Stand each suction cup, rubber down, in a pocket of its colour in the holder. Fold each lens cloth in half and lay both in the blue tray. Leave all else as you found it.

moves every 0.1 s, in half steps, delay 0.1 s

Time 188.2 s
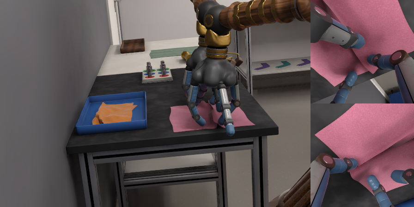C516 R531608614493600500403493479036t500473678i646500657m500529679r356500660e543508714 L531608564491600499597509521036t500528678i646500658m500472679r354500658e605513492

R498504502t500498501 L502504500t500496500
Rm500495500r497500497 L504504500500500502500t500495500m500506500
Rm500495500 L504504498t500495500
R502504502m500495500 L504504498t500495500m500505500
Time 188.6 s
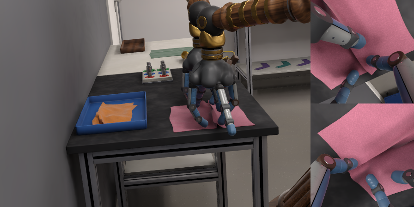C516 R531608614497600500403497477031t500473678i646500657m500523679r358500661e543508713 L532608564495600500597505522026t500524679i646500658m500478679r354500658e605513492

Rm500495500 L502504498t500495500m500506500
Rm500495500 L502504498t500495500m500506500
Rm500494500 L502504498t500495500m500506500
R504504502m500493499 L502504498t500494499m500506499
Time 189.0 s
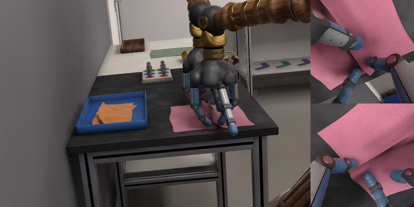C516 R530608614497600500403497477027t500473678i646500657m500519680r358500661e543508714 L533608565495600500597505522015t500519679i646500658m500485680r354500658e606513492

R506504502t500502499i500500501m500494497 L504504498t500494499m500506499
Rt500507498i498500502m500489494r499500499 L504504498t500494499m500506499
R506504502t500510496i493500506m500486491r503500503 L504504498t500495500m500505500
Ri493500506m500488493r507500505e496496496 Lt500495500m500506502
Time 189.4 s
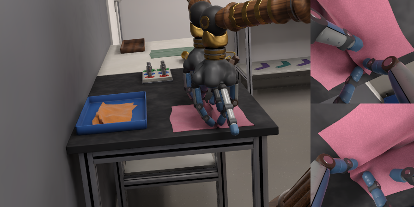C516 R531609614497600500403497477015t500476677i645500659m500511676r359500662e543508714 L533608565495600500597505522003t500514679i646500658m500491679r354500658e607513491

Ri492500506m500493496r508500506 Lt500495500m500506502
Ri492500506r508500506 Lt500493499m500506500
Rt500501500i492500506r508500505 Lt500493496i499500501m499508496
Ri492500505r506500504 Lt500488493i493500505m499515492r504500503
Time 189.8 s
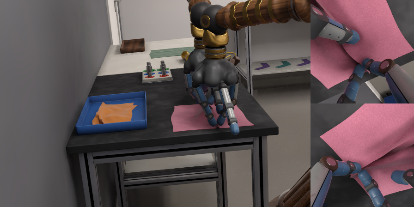C516 R531609614497600500403497477000t500483674i635500666m500502671r368500669e543508713 L533608565494600500597505522000t500513682i646500658m501494682r354500658e607513491

Ri492500505 Lt500485491i492500506m499521488r508500507
Rt500502500i492500505m500499500r505500503 Li492500506r508500506
Ri492500505m500498500r504500502 Li492500506r508500506
Ri491500505 L502506498i492500505r508500506
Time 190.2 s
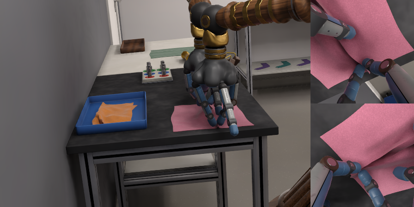C516 R531609614497600500403497477000t500484675i626500672m500502672r374500673e543508713 L533608564494600500597506522000t500513681i637500664m501495682r362500664e607513491

Rt500502499i494500503m500497499r502500501 L502500498i492500505r508500505
Rt500503499r503500502 L502492498i492500505r508500505
Ri497500501m500497499r504500502 L502484502i492500504r508500505
Ri497500501r502500501 L504480502i494500503m499520489r507500504e490488495
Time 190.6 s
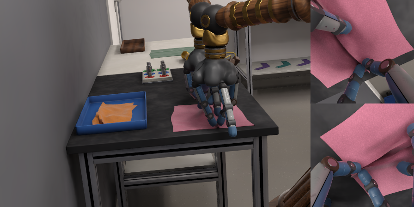C516 R531609614497600500403497477000t500484675i618500676m500502672r378500675e543508714 L533607564494600500597506522000t500513681i627500671m501495682r372500671e607512491

Rt500504498m500496498 L502484502t500493495i503500499m499509495r499500499e490490497
Rr501500500 L502492502t500512499i511500494m499487499r486500491
L502496502500500498500t500519499i519500487m499472499r482500488
Rr502500500 L500496502t500520500m500468500r485500489
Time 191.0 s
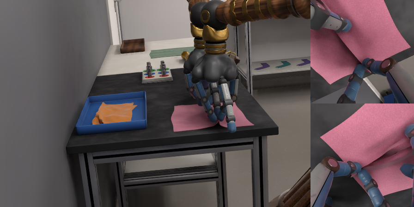C516 R531609614497600500403497477000t500484676i616500677m500502673r381500676e543508714 L533605564494600500597506522006t500518680i631500669m500493680r366500668e606511490

Rr503500501 L500496502500500498500t500513499i511500492m500476499
Rr503500501 L500496502i506500496m500489499r495500496
L498496502500500498500
L498496502
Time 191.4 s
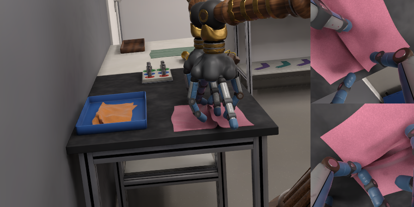C516 R531609614497600500403497477000t500484676i616500677m500502673r384500677e543508714 L533604564496600500597504522051t500536679i646500658m500465679r356500659e605511490

L498498502498502498500i501500499
L496498502498502498500r499500499
L496498504500500498500
L498498504500500498500
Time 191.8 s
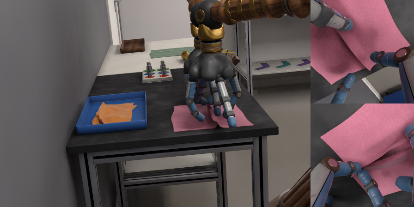C516 R531609614497600500403497477000t500484676i616500677m500502673r384500677e543508714 L532604564498600499598502521052t500536679i645500659m500464679r354500658e603511491

L498498504500500498500
L498498502500500498500
hold
L500498502
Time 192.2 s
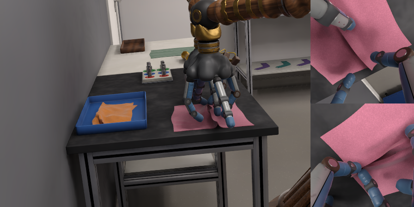C516 R531609614497600500403497477000t500484676i616500677m500502673r384500677e543508714 L531604565499600500598501521052t500536679i645500659m500464679r354500658e602511491

hold
hold
hold
L504510502500500494500
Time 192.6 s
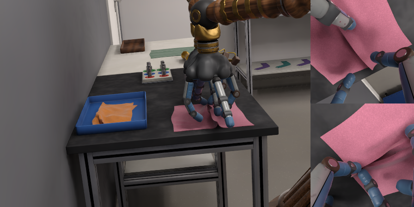C516 R531609614497600500403497477000t500484676i616500677m500502673r384500677e543508714 L531604565499600500598501521052t500536679i645500659m500464679r354500658e602511491

L508520505503500490500
L506520506503500492500
L502518502500500494500
L502510502
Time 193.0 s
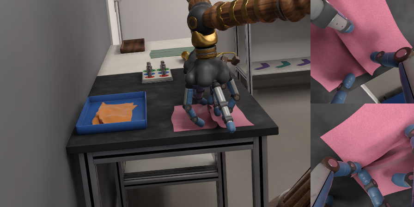C516 R531609614497600500403497477000t500484676i616500677m500502673r384500677e543508714 L532608565506600501598494521052t500536679i645500659m500464679r354500658e600512494

hold
hold
hold
Lt500497500m500501501
L506502502500500498500t500492500m500507501
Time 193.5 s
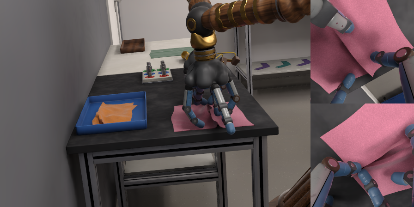C516 R531609614497600500403497477000t500484676i616500677m500502673r384500677e543508714 L532608565506600501598494521052t500536679i645500659m500465678r354500658e600512494

L510502501t500488500m500511501
L514504501t500498499i501500499m500503499
L516506501t500495498i499500500m499512496r504500503
L516508501t500499500i502500498m499505498r500500499
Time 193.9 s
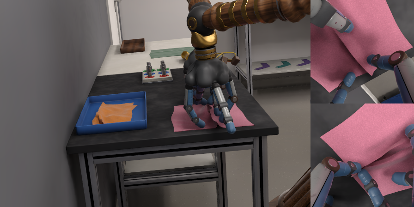C516 R531609614497600500403497477000t500484676i616500677m500502673r384500677e543508714 L532608565505600501598495521041t500528678i644500659m501467680r354500658e601512493

L512504501t500495499i502500498m499508497r501500501
L514502503t500494498i499500500m499511496r505500504
L514502503t500492496i495500504m499515494r507500506
L510500501i493500506r508500506
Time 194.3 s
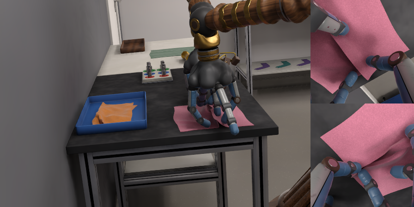C516 R531609614497600500403497477000t500484676i616500677m500502673r384500677e543508714 L535609565506600501598494521024t500521677i639500664m500478676r358500661e602513493

L508498501t500504503i509500492m500496504r494500495
L506498500t500505503i511500491m500493504r493500495
Lt500500501i506500495m500500501r499500499
Lt500501501i504500497m500497502r498500498
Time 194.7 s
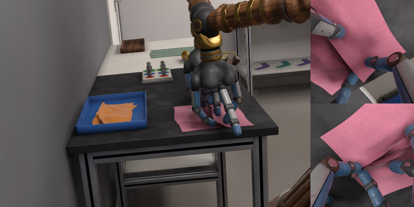C516 R531609614497600500403497477000t500484676i616500677m500502673r384500677e543508714 L536609565506600501597493521023t500522678i644500660m500480676r356500659e603512493

Lt500498499i499500500m500502499r501500501
Lt500501502i502500498m500497503r496500497
Lt500498501m500500502
L500498502t500498501
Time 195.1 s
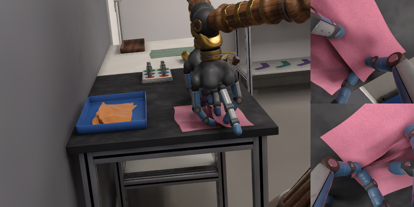C516 R531609614497600500403497477000t500484676i616500677m500502673r384500677e543508714 L536609565507600501597493521021t500521678i641500662m500481677r355500658e603512493

L500500502t500495500m500501502
L500500502t500495500m500502501
L500500502t500496500
Lt500495500m500503501
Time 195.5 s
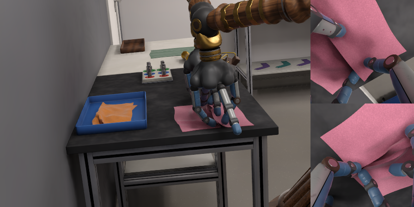C516 R531609614497600500403497477000t500484676i616500677m500502673r384500677e543508714 L535609565506600501597494521012t500516679i643500660m500484678r354500658e602512493

L502500502t500495500
Lt500495500m500503501
Lt500495500m500504501
L504502502t500495500m500499500
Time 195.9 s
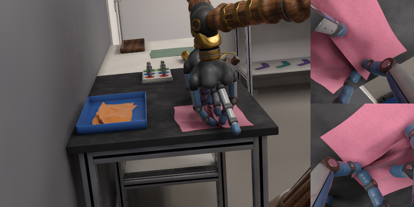C516 R531609614497600500403497477000t500484676i616500677m500502673r384500677e543508714 L535608564506600501597494521004t500510679i643500660m499486679r354500658e602512493

Lt500495500
Lt500494501
Lt500494500m501503499
Lt500494495i501500499m501510496r502500502
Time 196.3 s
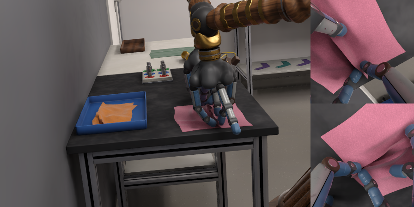C516 R531609614497600500403497477000t500484676i616500677m500502673r384500677e543508714 L535608565506600501597494521001t500505681i643500660m499485679r354500658e602512493

Lt500491492i496500503m501517492r507500506
Lt500490492i493500506m501518491r510500508
Li492500506r509500507
Li494500504r508500506
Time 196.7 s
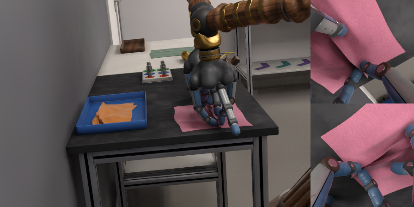C516 R531609614497600500403497477000t500484676i616500677m500502673r384500677e543508714 L535608565506600501597494521000t500507680i636500666m499488678r362500664e602512493

Li495500503r508500506
R502496502 L504500502i494500504r508500505
R502492502 L504496502i493500504r506500504
R500488502 L502490502r504500502
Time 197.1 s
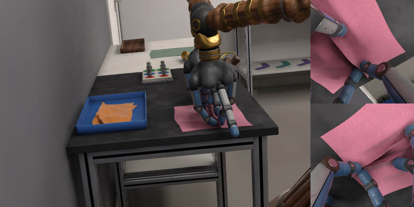C516 R531609614497600500403497477000t500484676i616500677m500502673r384500677e543507714 L535608565506600501597493521000t500507680i629500671m499488678r372500671e602512493

R502486502 L502486502i496500502r505500503
R502484502 L502482502i496500502r504500502
R502482500 L502482500i496500502r504500502
R502484500 L502484500i496500502
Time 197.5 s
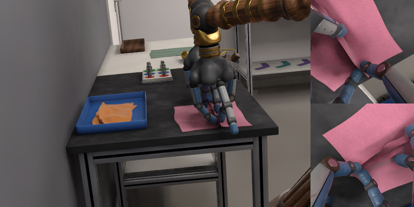C516 R531606614497600500403497477000t500484676i616500677m500502673r384500677e542506714 L535605565506600501597493521000t500507680i622500674m499488678r377500674e602511492

R502490502 Li496500502r503500501
Lr503500501
Li497500501r503500501
L502498502r504500502
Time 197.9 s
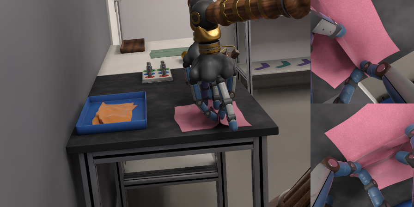C516 R531604614497600500403497477000t500484676i616500677m500502673r384500677e542506715 L535604565507600501597493521000t500507680i617500677m499488678r382500676e602511492

Li498500500
Li499500500
R504500502
hold
R502500502
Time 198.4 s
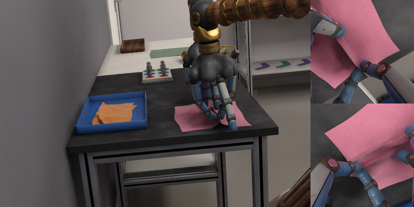C516 R531604614497600500403497477000t500484676i616500677m500502673r384500677e542506715 L535604565507600501597493521000t500507680i616500677m499488678r384500677e602511492

hold
hold
R502494500 L502492502
R502488500 L502486502e492492495
R502480502 L502480500e492488493
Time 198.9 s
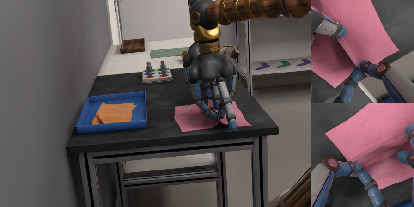C516 R531603614497600500403497477000t500484676i616500677m500502673r384500677e542506715 L535603565506600501597493521000t500507680i616500677m499488678r384500677e602510491

R502474504 L502472502
R502464502 L502460502
R502452502e486478503 L502450504500500502500
R502436502e482470505 L502436502500500504500
